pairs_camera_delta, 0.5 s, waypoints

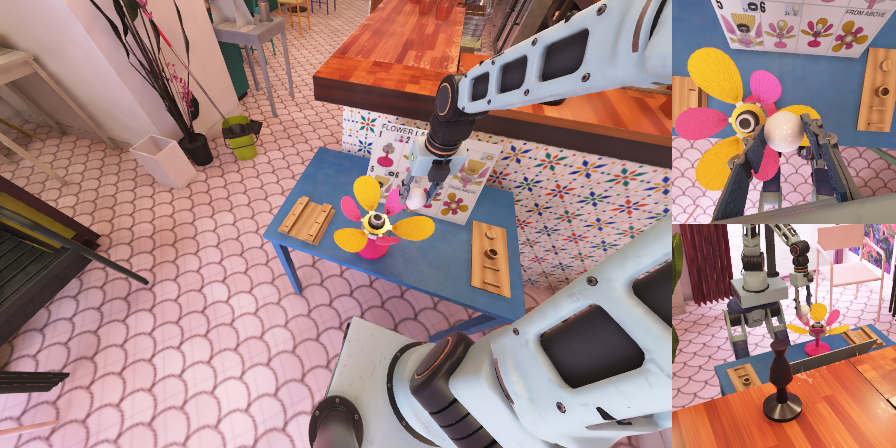R 215 -72 600, 5 45 89, 100 -1 -5, 54. Base. Camera 731, 0 -56 -83

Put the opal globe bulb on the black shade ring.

position x=-79 y=-1 z=+13 rotation rx=-7.6 ry=-11.8 rz=-13.3 grip=-7 | base forward=+0 left=+0 turn_left=+0.0
